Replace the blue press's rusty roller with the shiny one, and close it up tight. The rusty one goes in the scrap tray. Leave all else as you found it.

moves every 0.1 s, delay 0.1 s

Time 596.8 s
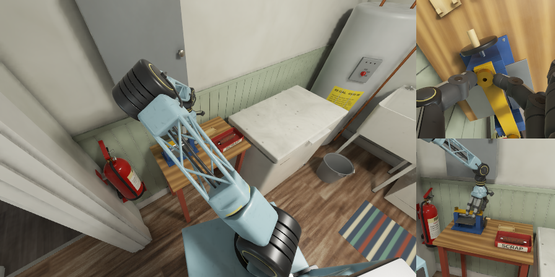C548 R470691435500600500515500401023t500474676i530600675m500521678r470595676e462556339

R500499500500493500500m500501500e500501500
R500500500500476500500t500500499m500501500
R500499500500460500500t500497500i500502499m500505500r500504498
R501499500500454500500t500494500i500511493m500506500r500514492
R501499500500454500500t500495500i500515489r500517490
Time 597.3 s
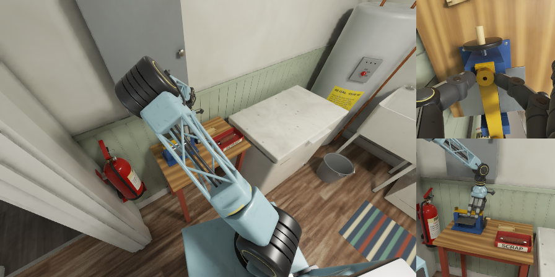C548 R470690435500600500555500416029t500472676i530605672m500524678r470597675e468553341

R500500500501454500500t500498500r500516490
R500499500501452501500i500506495r500515490
R501499499500452500500i500505496r500512491
R501499500500452500500i500512490r500508493
R499500500500452500500r500504497
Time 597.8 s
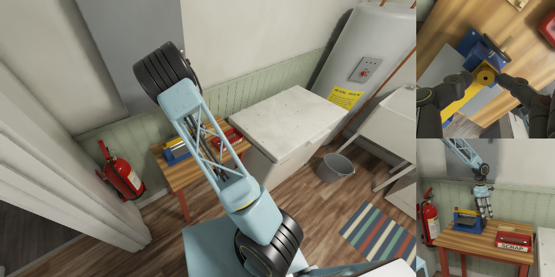C548 R470690435500600500600500492036t500469676i530614666m500528678r470621660e479547346

R500500500500452500500i500509492r500503497
R501499500500452501500r500505496
R501499500500452501500i500502498
R501500499500452500500i500504496
R500500500500452500500
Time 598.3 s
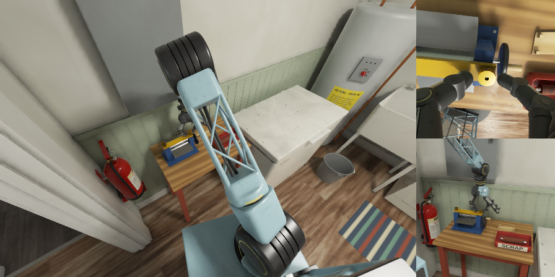C548 R470690435500600500566500575036t500469676i530622660m500528678r470625657e490543351

R500499500500452501500i500504496
R501499500500452501500
R501500500500451500500i500504496
R500500500500450500500
R500500500500450500500
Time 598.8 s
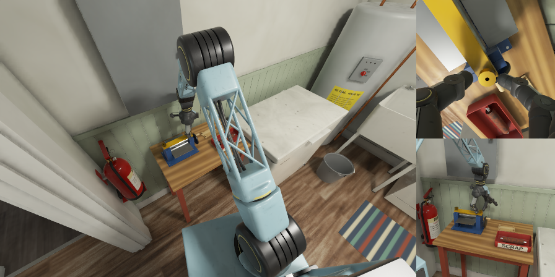C548 R470690435500600500479500598036t500469676i530622659m500528678r470625657e502542356

R501500500500450500500
R500500500500450500500
R500500500500450501500
R500499500500450501500
R501499500500450500500
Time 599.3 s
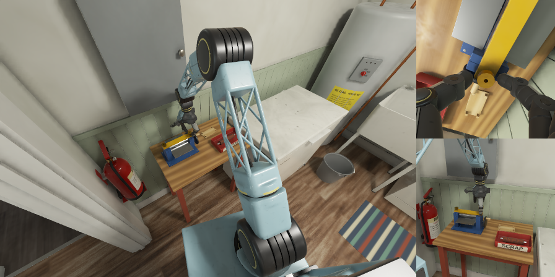C548 R470690434500600500408500538036t500469676i530622659m500528678r470625657e514542361

R500500500500451500500
R500501500500452500500
R501500500500452500500
R500500500500452500500
R500500500500452500500
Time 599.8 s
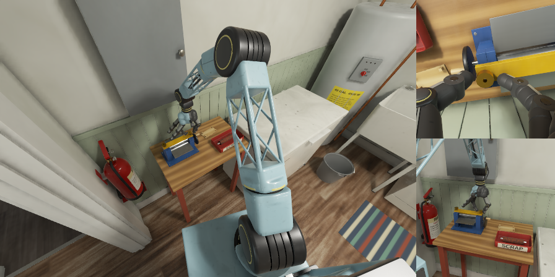C548 R469690434500600500415500448036t500469676i530622659m500528678r470625657e526545366

R500501500500452500500
R500501500500452500500
R500500500500452500500
R500500500499453500500
R500500500499454500500
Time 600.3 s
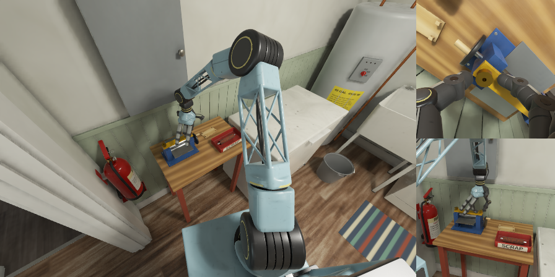C548 R469690434500600500490500400036t500469676i530622659m500528678r470625657e537550372

R500500500500454500500t500503500i500503497m500497500
R500501500500454500500t500506500m500495500
R500500500500456500500m500495500
R500501500500470500500t500506500i500503497m500495500
R500500499500488500500t500506500m500495500
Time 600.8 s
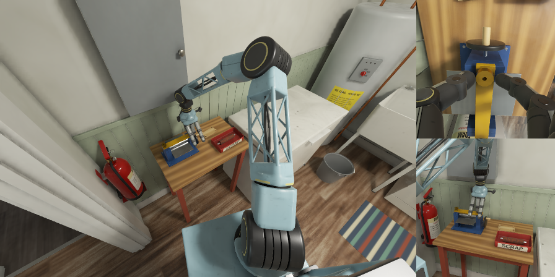C548 R469690434500600500568500427027t500473676i530621660m500524678r470625657e546556376

Rt500501500m500495500
R500500499t500503499m500497499
R500500499500502500500t500507497i500502498m500491496r500496503
R500500499500517500500t500512496i500498502m500485494r500493506
R499500500500535500500t500514495i500494505m500483493r500493506
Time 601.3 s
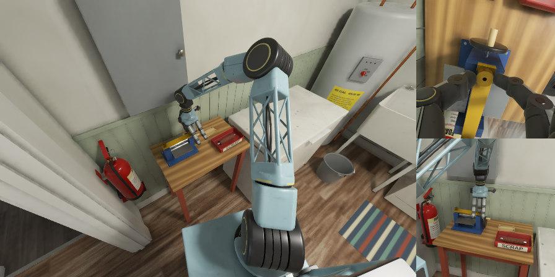C548 R469691434500600500569500428023t500475676i530620661m500521678r470623659e545555376

R499499500500544500500i500493505r500492506
R500499500500546500500i500492506m500483494r500492506
R500499500500547500500i500494504r500492506
R499499500500548500500i500494504r500492505
R500499500501548500500r500492505
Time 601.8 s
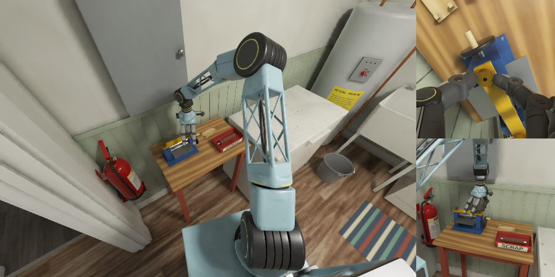C548 R469691435500600500491500400022t500476676i530610669m500520678r470611668e534549371

R500499500501548500500i500495503r500492505
R500499500500548500500r500492505
R500499500500548500500
R500499500500548500500i500497502
R500499500500548500500
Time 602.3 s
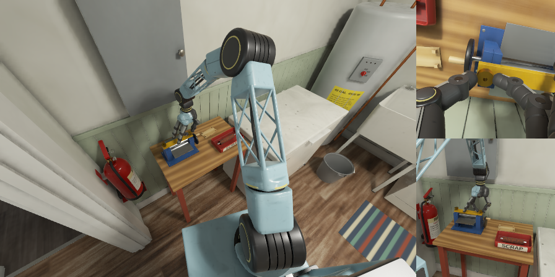C548 R469691435500600500415500447021t500476676i530604672m500520678r470600675e523545366

R500499501500548500500
R500499500500549500500i500500499
R500499500500550500500
R501499500500550500500t500512496i500499500
R501499500500550500500i500495502
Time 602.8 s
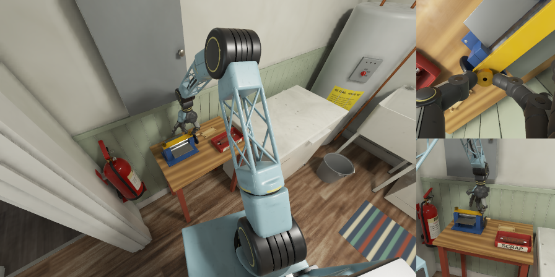C548 R469691435500600500407500537021t500476676i530602673m500520678r470599675e512542361

R501499500500550500500
R501499500500550500500i500495502
R501500500499550500500i500496502
R500500499499551500500
R501499499500551499500
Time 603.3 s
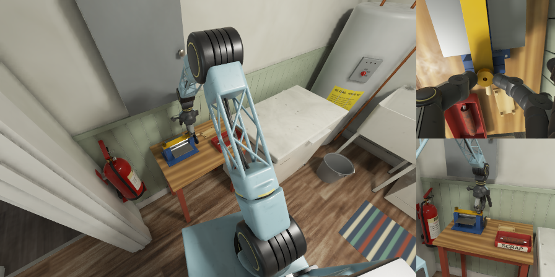C548 R470691435499600500478500598021t500476676i530596676m500520678r470599675e501542356

R500499499500549499500
R500500499500548500500
R501500499500548500500
R501500499499548500500e475505490
R500500499499548500500
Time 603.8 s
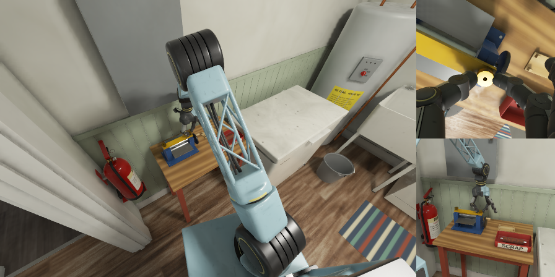C548 R470691435500600500566500575021t500476676i530594676m500521678r470599675e489544350

R500500499500548499500
R500500499500548499500
R500500499500548500500
R500500499500548500500
R500500499499547500500
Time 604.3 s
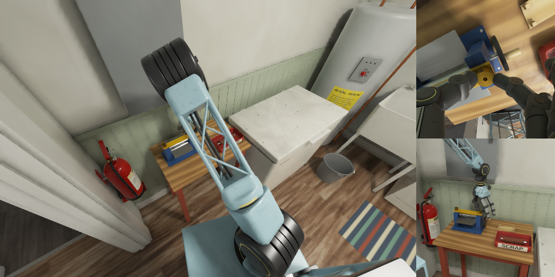C548 R470691435500600500600500493021t500476676i530594676m500520678r470599675e477548345

R499500499499546500500
R499500500500546500500
R499500499500546500500
R499501500499546499500
R500501500499546500500
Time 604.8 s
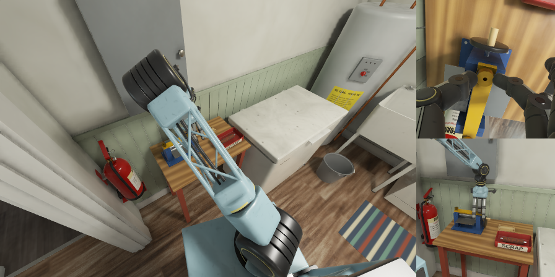C548 R470691435500600500557500418021t500476676i530594676m500520678r470599675e466554341

R500500500500539500500t500507498m500489496
R500500500500521500500t500501500m500498500
Rt500499500m500501500
hold
R500500500500492500500t500499500m500500499
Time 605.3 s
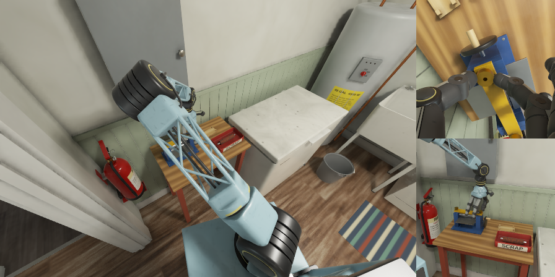C548 R470691435500600500515500401025t500474676i530594677m500522679r470599675e462557339

R500499500500474500500t500499500m500501500
R500499500500459500500t500496500m500504500
R501499500501454500500t500494500i500514493m500507500r500511493
R500499500501454500500t500496500i500517491r500518488e516489506
R500499499500453500500i500517490m500503500r500519487
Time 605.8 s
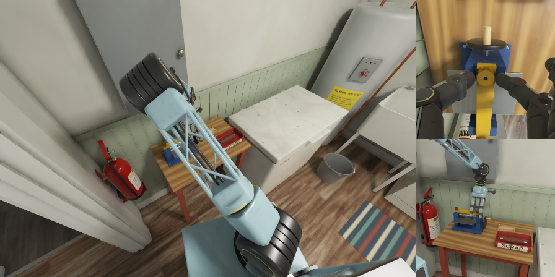C548 R470691435500600500570500428034t500470676i530602673m500527678r470604672e470552342

R500500500500452500500i500515490r500515489
R501500500500452501500i500513490r500509493
R501499499500452501500i500510492r500505496
R500499500501452500500i500506495
R500500500501452500500r500501499
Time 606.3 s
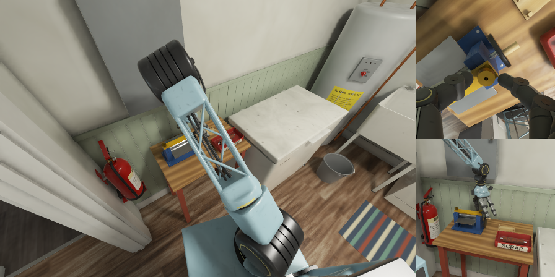C548 R470691435500600500599500512037t500469676i530623659m500529678r470624658e481546347

R500500500500452500500i500501499
R501499500500452500500
R501499500500453501500r500502498
R500500500500453501500
R501500500500452500500i500502498r500503497
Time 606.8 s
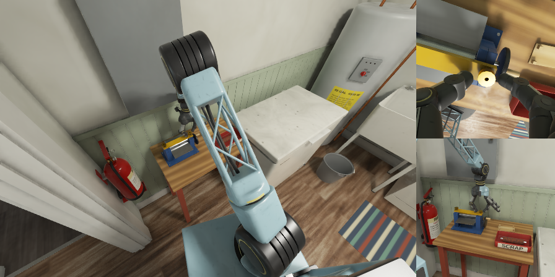C548 R470691435500600500551500586037t500469676i530623659m500529678r470622659e493543352

R500500499500451500500
R500499499500450500500
R501500500500450500500
R501500500500450500500r500504496
R500500500500450500500
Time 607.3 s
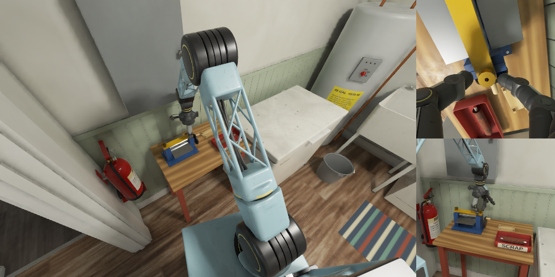C548 R470691435500600500459500591037t500469676i530623659m500529678r470622659e504542357

R500499500500450500500
R501500500500450500500
R501500500500450500500
R500500500499450500500
R500500500499451500500
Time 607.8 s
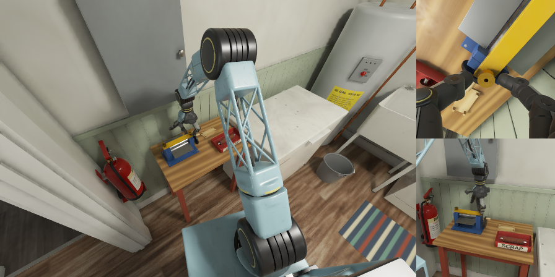C548 R470691434500600500402500518037t500469676i530623659m500529678r470622659e516543363

R501500500500452500500
R500500500500452501500
R500500500500452500500
R500501501500452500500
R500501500499452500500
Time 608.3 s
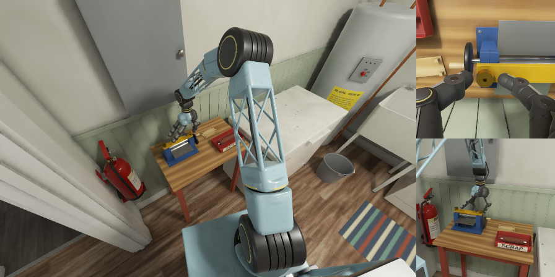C548 R469691434500600500427500432037t500469676i530623659m500529678r470622659e528546368

R501500500500453500500
R500500500500453500500
R500500499500452500500
R500501500500453500500
R501501500499454500500t500504500i500502498m500497500r500502498
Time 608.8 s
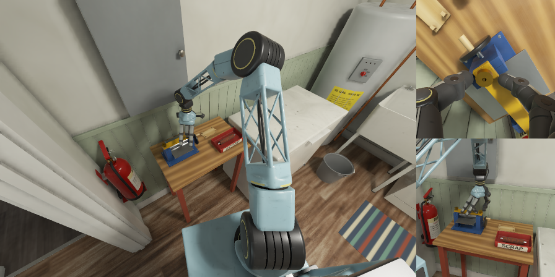C548 R469691434500600500510500400037t500469676i530623659m500529678r470622659e539551373

R500501500499454500500t500506500m500495500
R500500500500457500500t500506500m500495500
R500500499500472500500t500506500m500495500r500503497
R500500499500490500500t500501500m500495500
Rt500501499m500495500
